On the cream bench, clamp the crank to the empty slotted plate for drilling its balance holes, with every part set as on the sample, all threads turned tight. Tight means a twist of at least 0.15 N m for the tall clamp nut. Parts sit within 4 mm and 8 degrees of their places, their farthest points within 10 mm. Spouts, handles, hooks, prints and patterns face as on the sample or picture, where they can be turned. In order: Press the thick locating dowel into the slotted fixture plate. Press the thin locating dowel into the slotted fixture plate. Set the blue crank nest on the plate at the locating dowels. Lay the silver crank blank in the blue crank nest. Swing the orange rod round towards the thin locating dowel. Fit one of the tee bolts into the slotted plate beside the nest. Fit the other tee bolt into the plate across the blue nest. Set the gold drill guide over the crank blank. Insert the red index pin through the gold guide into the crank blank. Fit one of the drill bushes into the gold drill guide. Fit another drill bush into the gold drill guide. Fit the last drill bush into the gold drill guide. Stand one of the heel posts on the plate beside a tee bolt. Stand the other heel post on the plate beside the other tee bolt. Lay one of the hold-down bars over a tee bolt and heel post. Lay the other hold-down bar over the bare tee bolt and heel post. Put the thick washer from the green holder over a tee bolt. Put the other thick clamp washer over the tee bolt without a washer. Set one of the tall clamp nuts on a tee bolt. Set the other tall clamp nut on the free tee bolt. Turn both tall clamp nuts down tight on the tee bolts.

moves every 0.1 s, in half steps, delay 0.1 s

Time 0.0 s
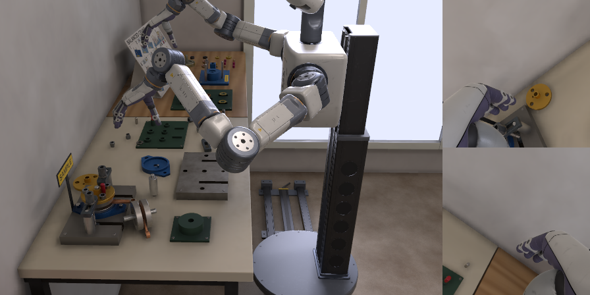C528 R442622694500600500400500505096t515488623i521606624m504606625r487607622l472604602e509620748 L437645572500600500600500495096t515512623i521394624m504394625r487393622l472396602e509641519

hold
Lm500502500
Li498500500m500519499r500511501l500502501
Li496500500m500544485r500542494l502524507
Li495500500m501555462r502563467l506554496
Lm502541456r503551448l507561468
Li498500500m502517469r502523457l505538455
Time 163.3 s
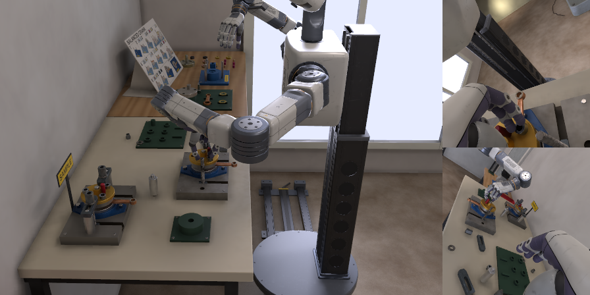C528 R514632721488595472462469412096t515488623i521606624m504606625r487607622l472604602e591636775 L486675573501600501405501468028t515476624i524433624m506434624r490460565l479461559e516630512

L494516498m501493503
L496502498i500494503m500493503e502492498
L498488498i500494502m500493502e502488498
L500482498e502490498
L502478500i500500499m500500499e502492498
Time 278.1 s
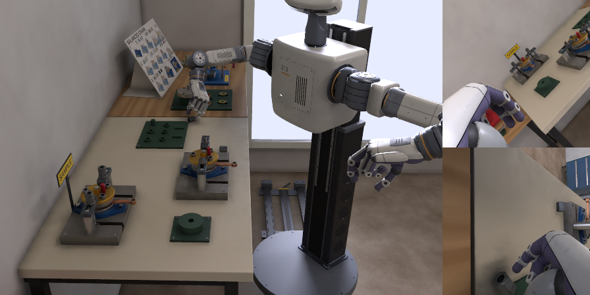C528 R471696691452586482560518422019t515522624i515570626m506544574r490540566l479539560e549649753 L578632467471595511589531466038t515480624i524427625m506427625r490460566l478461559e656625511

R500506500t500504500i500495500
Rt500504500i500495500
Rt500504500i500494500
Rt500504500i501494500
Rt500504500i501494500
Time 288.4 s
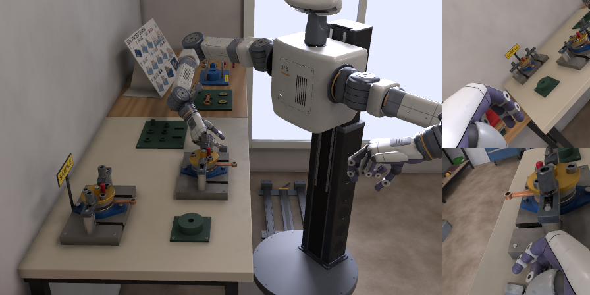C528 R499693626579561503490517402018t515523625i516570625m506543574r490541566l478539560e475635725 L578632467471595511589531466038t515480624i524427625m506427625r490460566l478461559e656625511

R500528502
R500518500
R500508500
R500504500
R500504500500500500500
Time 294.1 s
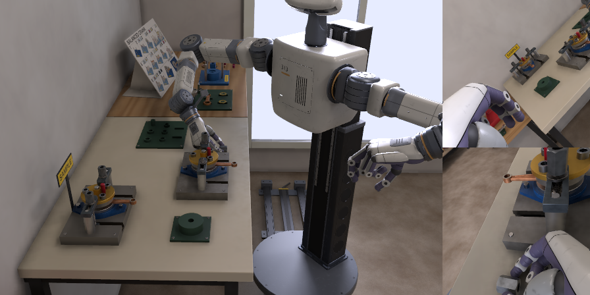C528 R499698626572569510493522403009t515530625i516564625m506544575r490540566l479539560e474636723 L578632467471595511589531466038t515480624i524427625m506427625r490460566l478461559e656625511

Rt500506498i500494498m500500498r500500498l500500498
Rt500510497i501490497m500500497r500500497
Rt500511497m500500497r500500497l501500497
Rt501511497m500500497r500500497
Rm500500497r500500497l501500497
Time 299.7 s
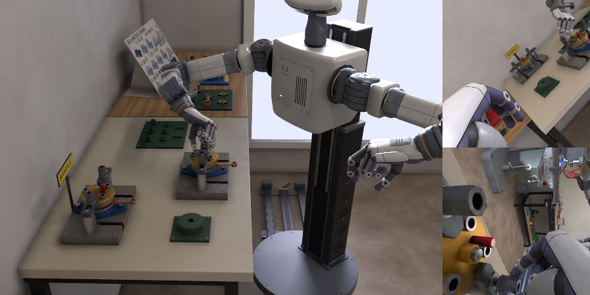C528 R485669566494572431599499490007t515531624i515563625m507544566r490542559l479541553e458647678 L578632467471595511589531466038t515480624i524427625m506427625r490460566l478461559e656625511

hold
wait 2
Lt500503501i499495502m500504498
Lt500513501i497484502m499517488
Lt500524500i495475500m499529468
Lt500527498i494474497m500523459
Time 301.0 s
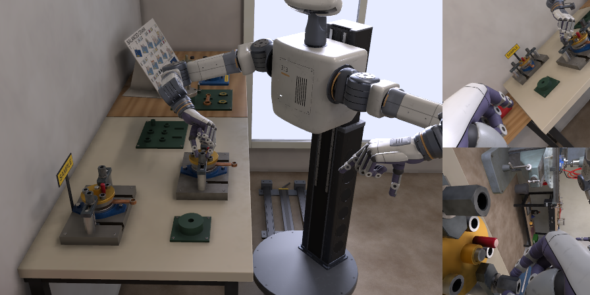C528 R485670566494572431599499490007t515531624i515563625m507544566r490542559l479541553e458647678 L578632467471595511589531466072t515512623i515395624m506457575r490460566l478461559e656625511

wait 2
Rt500502499i501497499 L489504511t500483501i500512501
R500500502t500501500i500499500 L474508526500498498500
Rt500498500i500502500 L451516551498496494500t500486501i500514501
R500498502t500496500i499504500 L429520571496494494500t500487500i500512500
R500490504t500494500i500506500m500500502r500500502l500500502 L418524585496494494500t500485500i500512500
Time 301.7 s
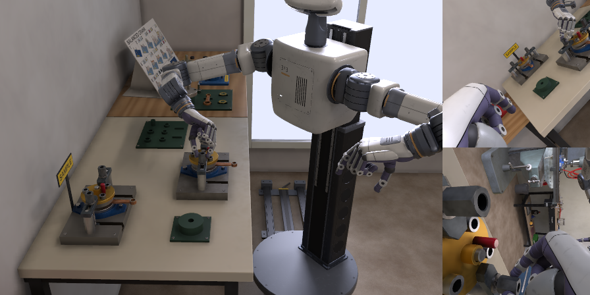C528 R485670566494572431599499490010t515529624i515564625m507544566r490542559l479541553e458647679 L571634475473596510590528468047t515495624i515410626m506457575r490460566l478461559e658625512

R499482508502496500500r500498503 L416526587498494494500t500487500i500511500
R501476520510490501500i500503500m500500502r500498503 L414526588499492492500t500489500i500512500
R500472530518480501500m499500506r500498503l500500502 L412526590499492492500t500501500i500502500
R497476542528466502500r500500502 L410526590498494494500t501493499i501509499m500500498r500499499l501499499
R497484548538456503500r500500502 L414526586498494494500t500497500i500505500m500500499r500499500l501500500
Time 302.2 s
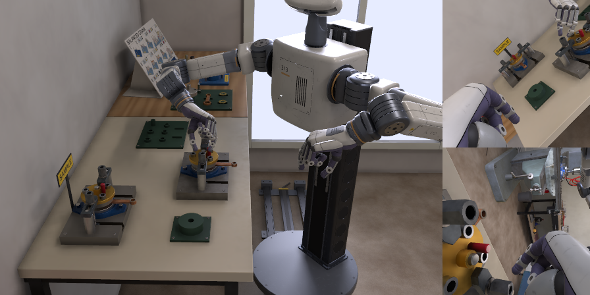C528 R485665572500578437600500500018t515524624i515570625m506543571r490539563l478540556e457643676 L549641497480598506594521473025t515481624i515424626m506457575r490460566l478461559e653625508

R499490550544452505500m500500502r500500502l500500502e492454443 L414528586498494494500
R501492550544452509500r500500502 L412526586498492494500t500497500i500504500e424500461
R501492552541452515500 L412526588499492492500t501487497i501513497m500500498r500500498l500499498e410496460
R502492554541450519500r500501501l501499502 L414526588499494492500t500499500i499500500m500500501r500501500l500500501e398492461
R503494552539452523500e503456450 L416526587498494494500t499503501l500500501e392496467
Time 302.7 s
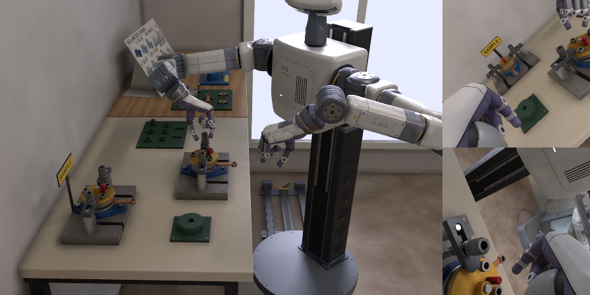C528 R485663586512595472591501541018t515524624i515570625m506543574r490539566l478540558e456632663 L527648520487599503597514478008t516470623i516437624m506457572r490459565l479461558e632624498

R505498548536454524500l500499501e505436460 L416526587498492494500i499493501
R503506540529462520500e504438474 L414526588499492492500
R504518530521472513500e505450478 L412526590499492492500t500501500
R501530518512486507500e505470488 L412526588499492492500
R500532506504494502500e502480496 L412526586499494492500
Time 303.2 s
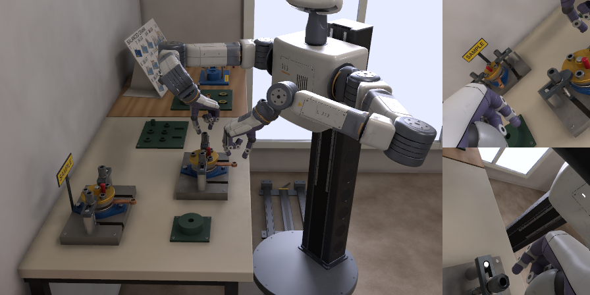C528 R486665598501600499573500569018t515524624i515570625m506543574r490540566l478539560e457619657 L505655543494600501598507484017t515476625i515430625m506457574r490460566l479461560e597623494

R500524502e502484496 L414526584498494494500
R500518500e500490500 L420528583498494494500
Re500498500 L437534566498494494500
L457534543
L481538521
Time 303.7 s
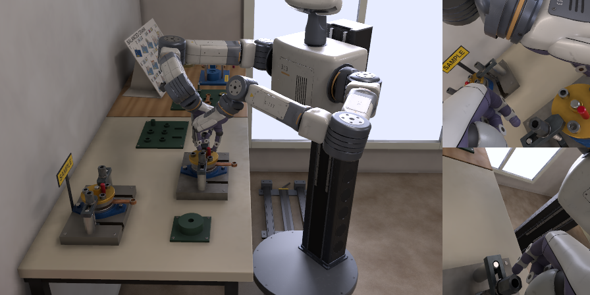C528 R486670598501600500572500570018t515524624i515570625m506543574r490540566l478539560e457617656 L486663562500600500599500489017t515476625i515430625m506457574r490460566l479461560e569623502

L494534506
L502526500
L502518500
hold
hold
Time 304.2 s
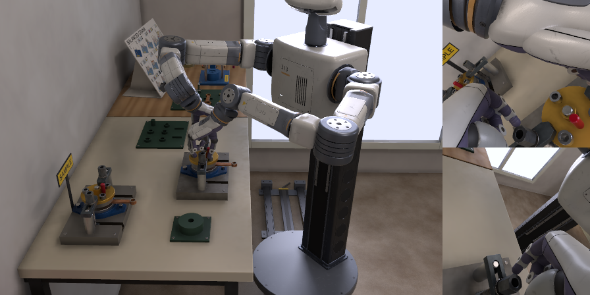C528 R486669598501600500572500570018t515524624i515570625m506543574r490540566l478539560e457617656 L484670564500600500599500489017t515476625i515430625m506457574r490460566l479461560e568627502

hold
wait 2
R500500500500504500500t500505500i500495500 L498500500500504500500t500494500i500504500
R500500500500508500500 L498500502500508500500
R500500500500516500500i500495500 L500500502500514500500t500494500i500504500
R500500500500526500500t500504500i500495500 L500500502500524500500t500495500i500504500
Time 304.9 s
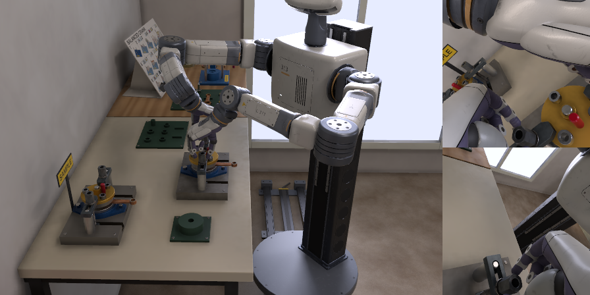C528 R486669598501600500575500567012t515528624i515566626m506543574r490540566l478539560e457618658 L484670564500600500599500485011t515471625i515433625m506457574r490460566l479461560e568627502

R500500500500550500500t500504500i500495500e496498536 L500500500500550498500t500495500i500504500e512496495
R500500500500574500500i501494500 L500500500500576498500t500500499i500504500
R500500500500588500500i500496499 L500500500500588500500t500497499i500502499
R500502500500590500500t501508498i501490497m500500498r500500498l501500498e499496578 L498500500502590502500t500491497i501508497m500500498r500499499l500500498
R498502500500594500500t502515495i502485494m500500497r500500497 L498500500500594500500t501484496i502513496m500500497r500500497
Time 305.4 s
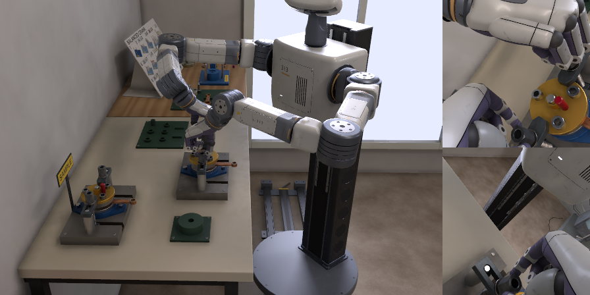C528 R486669598500600500599500516008t514529625i515563626m506543574r490540566l478539559e456618672 L484670564500600499576499435008t515469624i515435625m506457574r490460566l479461560e568630502

R498500500500600500500t502516495m500500497l501501497 L500500500500600500500t501483495i502515496m500500497l501500497
R498500502500604500500t502517495i502484495m500500497r500500497e512490593 L500500500500604500500m500500497r500500497e435516538
R500500502500604500500m500500497r500500497l501500498 L500500502500606500500t501485495i503515495m500500497r500500497l501499497
R500498500498602500500m500500497r500500497l500500498e521476578 L500500502500604500500m500500497r500500497e424492553
R502500500498594500500i503484495m500500497r500500497l500500498 L500500500500596500500m500500497r500500497l500500498e426482557
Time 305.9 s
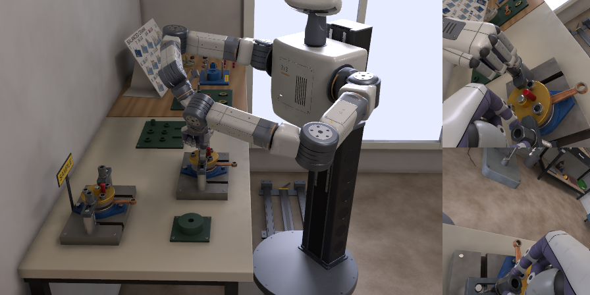C528 R486670598500600501574501433007t515531624i515561626m506544569r490540561l479540556e459614694 L484670564500600500497500400006t515467624i516436625m506456569r490460561l479460555e552633513

R500500500500588500500e521460545 L500500498500590500500t501485495m500500497r500500497l500500498
R502500500500578500500m500500497r500501497l500501498 L500500500500578500500e449480551
R502498500500566500500 L500500500498566500500m500500497r500499498l500499498e459466543
R502498500500540500500m500500497l500501498 L500498500498538500500
Rt503516495m500501498r499501498l500501498 L500498498498516500500
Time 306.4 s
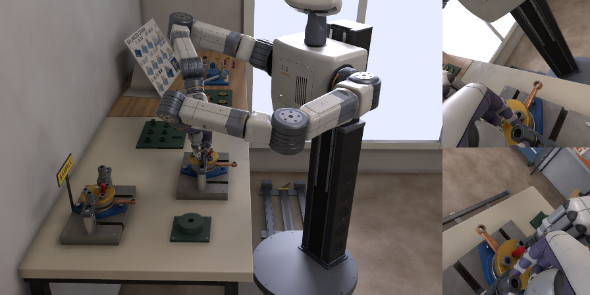C528 R486670598500600500513500401007t515531624i516562626m506544565r491541558l479541552e463607701 L484670564500600500433500426006t515467624i516436625m506456565r491459558l479459552e540627524

L500500498500502500500m500499498r499499499l500499499
R500498500500500500500
Rm500500499r500502499
R500500500t501508498i501492498r500501500 Lt501493498i501508498
R500500500500496500500t499500500i500499500m500500501r500499500 L502500500500498500500t501500500i500500501m500501501r501500500l500501500
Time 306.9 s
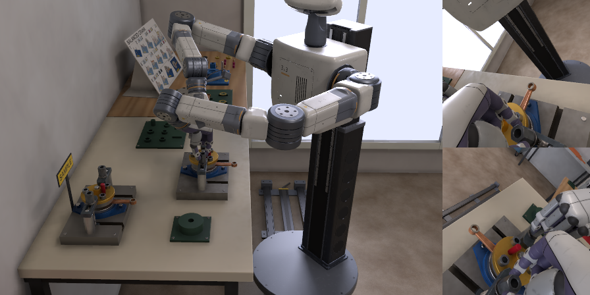C528 R486670598500600500512500401007t515531624i516562626m506545563r490542556l478542551e463607701 L484670564500600500432500427006t515467624i516436625m506455563r490459557l478458551e540627524

R500500500500490500500t500498500i500502500m500500501 L502500500500492500500t500502500i500498500
R500500500500484500500t500496500i500504500 L500500500500482500500t500504500i500496500
R500502500500466500500t500493499i499508499m500500502r500499502l500499501 L500500500500464500500t500508500i500494499m500500503r500501502l500500502
R500502500500442500500t500494500m500498504r500499504l501497503 L500500500500442500500m500500506l501502503e537504460
R500500500500424500500t500497500i499504499m500500506r500499507l501498505 L500500498500426500500i499499500m500500506r499501506l501501505
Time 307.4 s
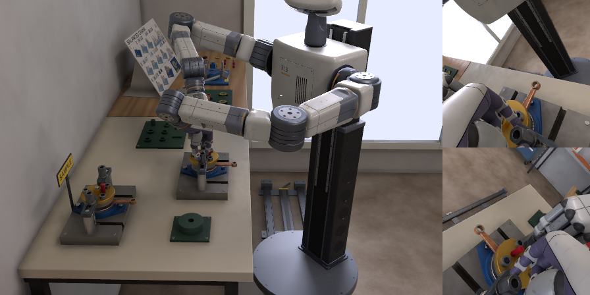C528 R486670598500600500536500407018t515524624i515569625m507544566r490540558l478540552e462609700 L484670564500600500452500412017t515474624i516429625m506457566r491460558l478460553e544628519

R500500498500410500500m500500506r500500506l500499503 L500502498500412500500m500500506r499500504l500501503e568498440
R500500498500402500500t500501500m500500506l500500502 L500502498500402502500m500500505r500500503l500500502
R500500498500396500500m500500502r500500502l500500502 L500498498500394502500m500500502r500500502l500500502
R502500500500394500500m500500502r500500502e482516411 L500498500502394502500m500500502r500500502e576478449
R502500500500400500500m500500502r500500502 L502500500502402502500r500500502
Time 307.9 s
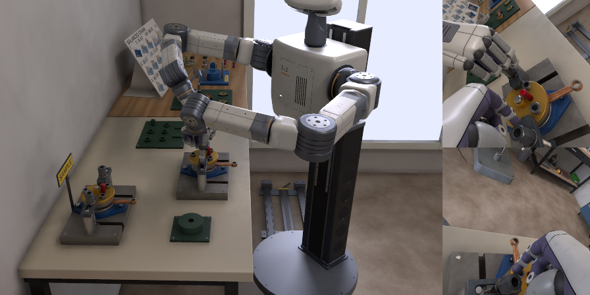C528 R486670598500600500591500459018t515524624i515571625m507544572r490540564l478539557e457616683 L484670564501600499527499404018t515476624i515430625m506457573r490460563l478461557e562626505

R500500500500406500500l500500502e494502413 L502498502502408502500r500500502l500500502e550446475
R498500500500412500500i500499500 L500498502500412502500r500500502
R498500500500416500500 L500498502500416500500
R500502500500418500500l501500501e505498430 L500500502502418500500l501500500
R500502500500426502500 L500500500502424500500
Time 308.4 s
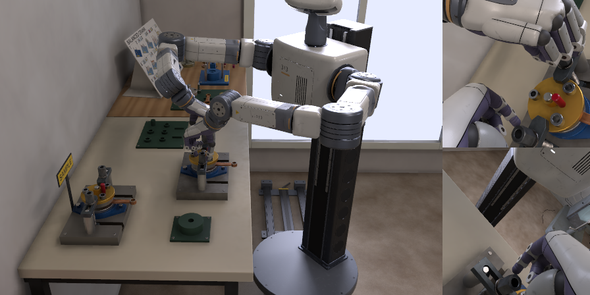C528 R486670598501600500590499544018t515524624i515570625m507543574r490540566l478539559e456617663 L484670564500600500591499459018t515476624i515430625m506457574r490460566l478461560e570613503

R500500500500436502500 L500500500500434502500
R500500500502458500500 L498500500500456502500
hold
hold
hold
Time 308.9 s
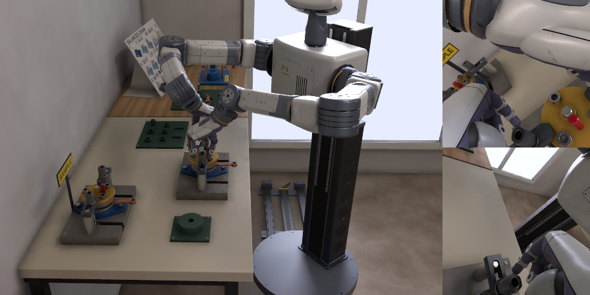C528 R486670598501600500572499570018t515524624i515570625m507543574r490540566l479539559e457617656 L484670564499600500599501490018t515476624i515430625m506457574r490460566l479461559e568610504

hold
R500500500500504500500t500505500i500497500 L502498500500504498500t501495500i500505500
R500500500500510500500 L504498500500508498500
R500500500500516500500i500496500e499492510 L502498500500516498500t500495500i500505500
R500500500500524500500t500504500i500496500 L500500502500526498500t500496500i500505500
R500498500500546502500t500504500 L500500500500546500500t500496500i500505500e510504495
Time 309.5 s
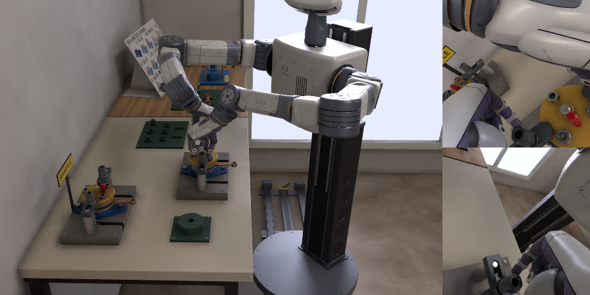C528 R486670598500600501577499564011t515528624i515567625m507543574r490540566l479539559e457616658 L484669564501600500598499481010t515471624i515435626m506457574r490460566l479461559e569610503

R500500500500568500500i500496500 L500500500500566500500t500496500i500506500
R498500502498578500500t500501500i500499500 L500500500502578500500t500496499i501506499
R498500502498580500500t502507498i501493498m500500498r500500499l500500499e497500572 L500500500502582500500t500490497i502511496m500500498r500500497l500500498e488536499
R500500502500580500500t503513496i502488496m500500497r500500497l500500497 L500502500500582500500t501484495i503516494m500500497
R500500500500588500500t503515495i502486495m500500497e505492580 L500500500500588500500m500500497r500500497l501500497
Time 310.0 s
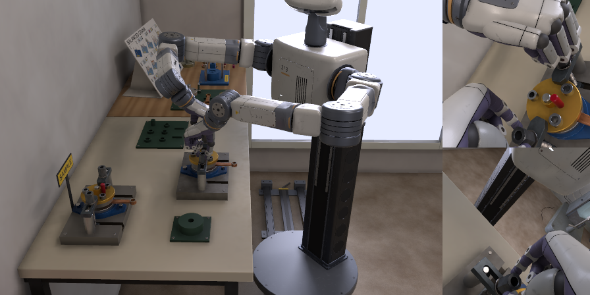C528 R486670598500600500600500507007t514531624i516564625m507544573r490540565l479539559e456617674 L484669564501600500570499428007t516469624i515438626m506457573r490460564l479461558e568617503

R500500500500598500500i502486496m500500497r500500497l501500497 L500500500500598500500t501483495i503516495m500500497r500500497
R500500500498602500500t502514496m500500497r500500497l501501498 L500500500502604500500m500500497r500500497l501499498
R500498502498604500500m500500497l501501498e520482584 L500500502502606500500t501484495m500500497r500500497l500500498e424520553
R500498502500600500500m500500497r500500497l500500498 L500500500500600500500
R502498500500592500500e522460554 L502500500500594500500i501517494m500500497r500500497l500500498
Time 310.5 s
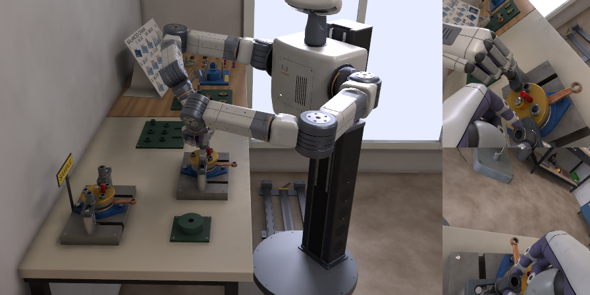C528 R485670598500600501569501428006t514532624i516563625m507544569r490540561l479540555e460613695 L484670564501600500489501401006t515468624i517438626m507457568r490460560l479460555e551625513

R502500500498584500500t504514496m500500497r500501497l500500498 L502500500500586500500
R502498500498574502500e518458523 L500500500500574500500
R502498500498556500500m500500497l500501498 L500498500498556500500m500500497r499499498l500499498
R502498498500530500500r500501499 L500498498498528500500
R500498498
